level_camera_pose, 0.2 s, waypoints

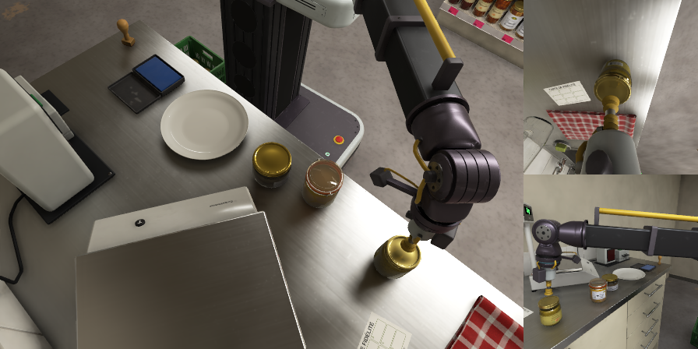R 266 577 188, 1 99 -15, 54 12 84, 40. Camera 1589, 3 87 49, 100 -3 0
R567644297501599485554512584040

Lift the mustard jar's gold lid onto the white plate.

R567649297500600499554501584040
